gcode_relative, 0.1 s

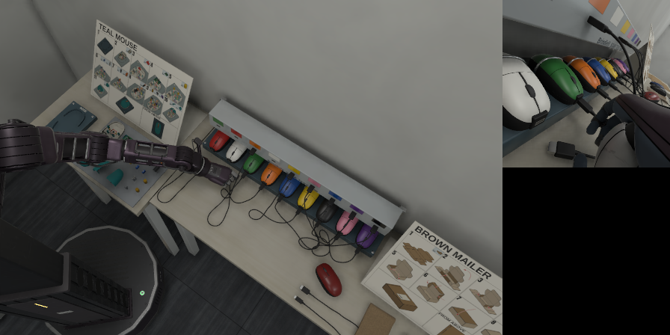R 158 -615 26, 11 -25 -96, -47 -87 17, 15, tips 14 20 90, 14 59 92, 5 36 63, -8 34 56, -18 33 50. Base. Camera -417 -574 1293, 43 -9 -90, -17 -99 2

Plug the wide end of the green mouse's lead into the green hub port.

G91 G1 X0.0 Y0.0 Z0.0 A0.1 B0.0 C-0.2 S15.5
